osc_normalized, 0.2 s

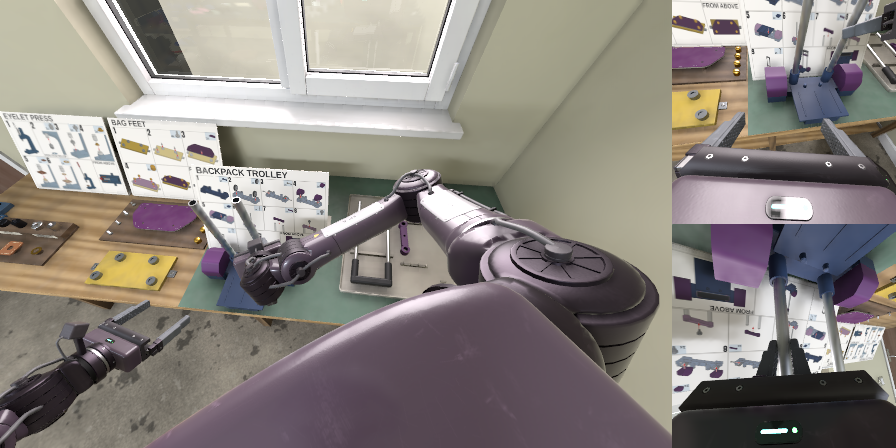R 499 -11 174, 82 -8 -56, 10 100 1, 18. L 449 255 142, 55 -61 -56, -74 -67 0, 110. Base. Head -30 54. Camera 118 -34 710, 51 -30 -81, -50 -87 0

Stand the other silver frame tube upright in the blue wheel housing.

[-0.006, -0.001, -0.026, 0.000, 0.000, 0.000, 1.00, 0.000, 0.000, 0.000, 0.000, 0.000, 0.000, -1.00, 0.000, 0.000, 0.000, 0.000, 0.000]
